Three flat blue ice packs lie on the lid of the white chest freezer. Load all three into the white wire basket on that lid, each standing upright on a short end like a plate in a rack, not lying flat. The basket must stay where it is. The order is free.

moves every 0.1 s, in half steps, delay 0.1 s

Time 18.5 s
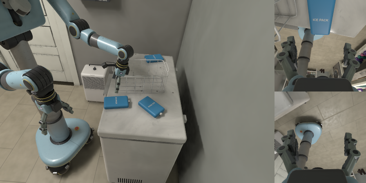C542 R426645359500600500454501411104e359615393 L478667444476597499513502401104e424600485

hold
hold
L500500502
hold
R500500500 L500502500
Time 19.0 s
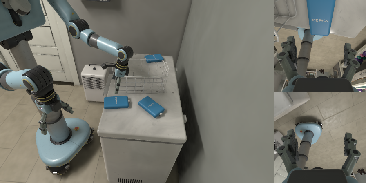C542 R426645359500600500454501411104e359615393 L478667444476597498513501401104e424601485

R500508500e500510500 L500510500e502508500
R500524500e500526500 L500524500e502524500
R498540502e500540500 L500540502e502538500
R498550502e498546502 L500550502e502542500
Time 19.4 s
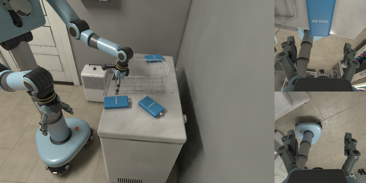C542 R426649359500600500454501411104e359619393 L478671444476597498513501401104e424605485

R500550500e498544502 L500550500e502540500
R500548500e500542500 L498546500e502540498
R500540500e500542500 L500540500e500540500
R500538500e500542500 L500538500e500542500
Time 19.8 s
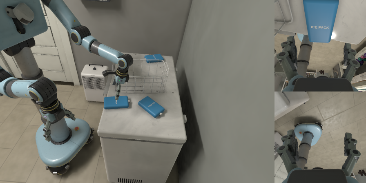C542 R426660359500600501454501411104e359628393 L478682444476597498513501401104e424613485

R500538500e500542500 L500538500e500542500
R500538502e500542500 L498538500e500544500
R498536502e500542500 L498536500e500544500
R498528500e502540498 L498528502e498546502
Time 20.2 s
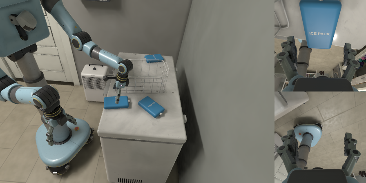C542 R426667359500600501454501411104e359637393 L478690444476597498513501401104e424622485

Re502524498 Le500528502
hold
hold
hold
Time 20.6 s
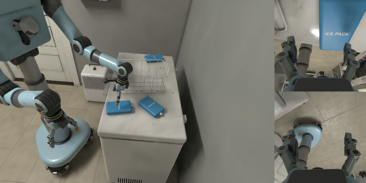C542 R426670359501600500454501411104e359640393 L478692444476597498513501401104e424626485

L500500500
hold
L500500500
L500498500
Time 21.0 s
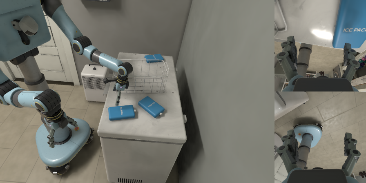C542 R426670359500600500454501411104e359640393 L478692444476597498513501401104e424626485

L505486493500498498500
L511472484501498496500
L517454473502498492500
L523440466502498488500
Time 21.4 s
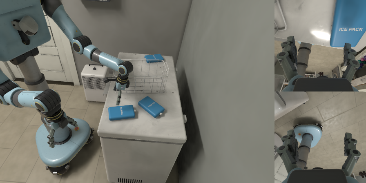C542 R426670359500600500454501411104e359640393 L480687441479598498514501401104e425624483

L528426459501498486500
L529420455501498486500
L531416453501496484500
L529418455503496484500
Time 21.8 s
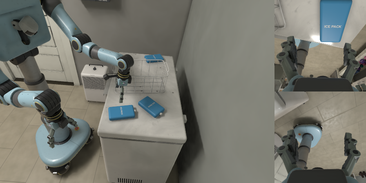C542 R426670359500600500454501411104e359640393 L487671432489599499517501401104e426616477

L524426462503496486500
L518438469500498488500
L514456478500498490500
L509468483
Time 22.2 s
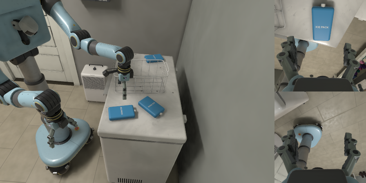C542 R426670359500600500454501411104e359640393 L491658425498600500519500402104e428609472

L503484493500500498500
L502494498
hold
hold
R500500502
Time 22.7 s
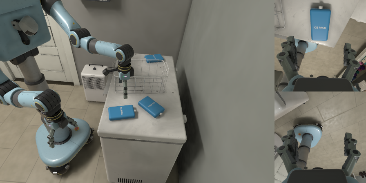C542 R426670359500600500454501411104e359640393 L492656424499600500519500402104e428607471

R500506502e500508500 L498506500e498512500
R500518502e500520500 L498518500e498524500
R500532500e500534500 L498534502e498538500
R500544500e500542500 L500544500e500544500
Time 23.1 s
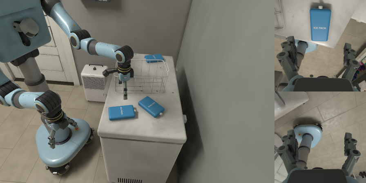C542 R426674359500600500454501411104e359643393 L492660424499600500519500402104e428611471

R500554500e498548502 L500554500e500548500
R500556500e498548502 L500554500e500550500
R500548500e498546500 L500548502e498550500
R498542500e500546500 L500542502e500548500
